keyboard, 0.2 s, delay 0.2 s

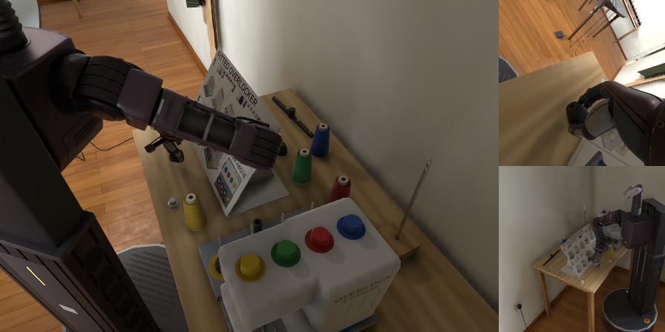R -235 725 755, 24 97 -2, -56 15 81, 30, tips 13 17 105, 20 59 105, 5 60 105, -8 35 47, -18 35 43. Base. Camera 769, -2 72 70, 100 2 0

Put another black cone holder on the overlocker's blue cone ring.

> a4 r1 w2 k3 e3 j7 x14
